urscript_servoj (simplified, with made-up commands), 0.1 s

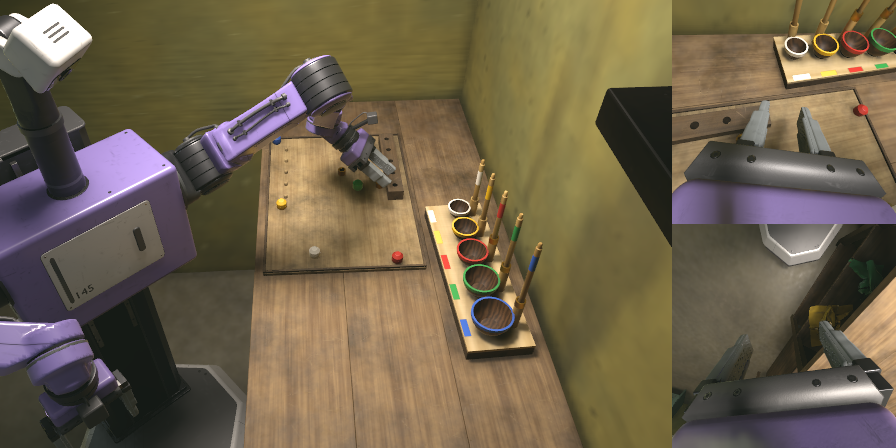R joints 158 40 38 133 -30 -76 81, 355 -161 182, 0 0 -100, 0 100 0, 94. L joints 139 34 -85 122 139 -89 67, 180 676 105, 66 39 -64, 51 -86 0, 40. Torso joints 695. Base. Camera 930 -194 1058, -52 49 -70, 68 73 0
right: servoj([2.7538, 0.6972, 0.6615, 2.3153, -0.5173, -1.3254, 1.4199])
right: rq_move(0)
left: servoj([2.4188, 0.5970, -1.4903, 2.1298, 2.4314, -1.5580, 1.1636])
left: rq_move(145)
set_torso([0.695])
set_base([0.000, 0.000, 0.0000])

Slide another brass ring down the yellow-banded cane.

right: servoj([2.7531, 0.6958, 0.6616, 2.3160, -0.5195, -1.3235, 1.4210])
left: servoj([2.4828, 0.8149, -1.6726, 2.0378, 2.3988, -1.7398, 1.1476])
